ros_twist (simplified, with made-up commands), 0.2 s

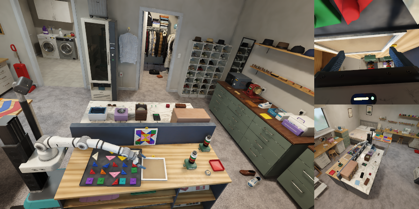R 970 -211 52, 78 -7 -62, 9 100 0, 110. Base. Camera 802 -1061 1255, 20 83 -53, 98 -16 13

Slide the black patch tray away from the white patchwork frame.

twist: {linear: {x: -0.003, y: -0.002, z: -0.016}, angular: {x: 0.00, y: 0.00, z: 0.00}}
gripper: {position: 0.110}
cmd_vel: {linear: {x: 0.000, y: 0.000}, angular: {z: 0.00}}
